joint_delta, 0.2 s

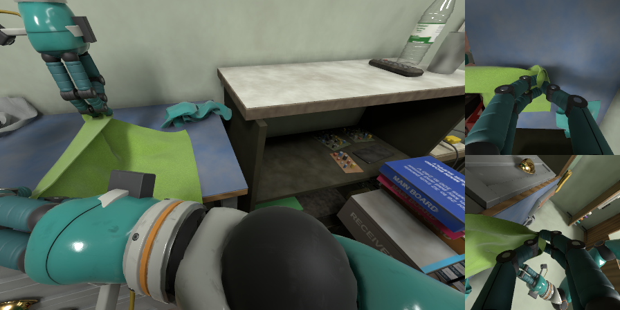R joints 22 16 -57 114 39 -24 -59, 281 196 914, 24 96 -11, -65 24 72, 0, tips 0 -5 146, 12 3 147, -12 3 147. L joints 87 64 -84 93 95 -76 -120, 494 253 921, 1 0 -100, 97 24 1, 0, tips 0 4 146, 12 -8 147, -12 -7 148. Torso joints 487. Base. Head 0 40. Camera 193 0 1054, 77 0 -64, 0 -100 0

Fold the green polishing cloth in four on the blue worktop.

R499490480466497531489500t500522488i500482491m500485492 L478512497500485520487500t500481489i500516493m500519491
